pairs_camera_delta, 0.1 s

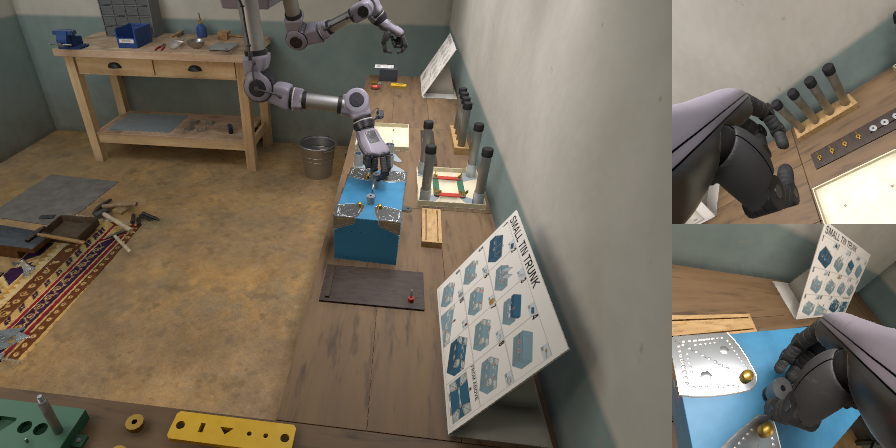R 127 -155 1416, 0 84 54, 49 47 -73, 30, tips 15 24 124, 22 69 125, 5 69 125, -11 40 66, -27 38 59. L 243 -707 1919, 5 84 54, -100 1 7, 7, tips 15 -31 108, 22 -62 109, 5 -43 74, -11 -40 66, -27 -38 59. Base. Camera 1623, 0 -84 -55

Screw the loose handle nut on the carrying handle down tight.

R: rotation rx=+0.1 ry=-20.1 rz=-13.2 grip=+1 thumb thumb_x=+0 thumb_y=+0 thumb_z=+0 index index_x=+0 index_y=-1 index_z=+0 middle middle_x=+0 middle_y=+0 middle_z=+0 ring ring_x=+0 ring_y=+0 ring_z=+0 little little_x=+0 little_y=+0 little_z=+0 | L: position x=+0 y=+0 z=+0 grip=+1 thumb thumb_x=+0 thumb_y=-1 thumb_z=+0 index index_x=+0 index_y=+0 index_z=+0 middle middle_x=+0 middle_y=+0 middle_z=+0 ring ring_x=+0 ring_y=+0 ring_z=-1 little little_x=+0 little_y=+0 little_z=+0
